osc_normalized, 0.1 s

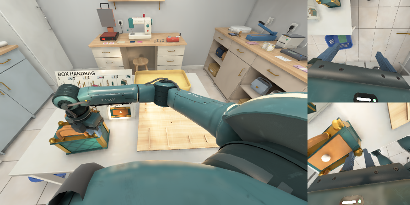R 429 64 151, -1 0 -100, -66 -75 0, 29. L 431 469 426, 1 -1 -100, -78 63 -1, 110. Base. Head -29 46. Camera 100 -39 583, 61 -34 -72, -49 -87 0

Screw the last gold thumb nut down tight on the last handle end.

[0.000, 0.000, 0.031, 0.000, 0.000, 0.000, 0.48, 0.000, 0.000, 0.000, 0.000, 0.000, 0.000, -1.00, 0.000, 0.000, 0.000, 0.000, 0.000]
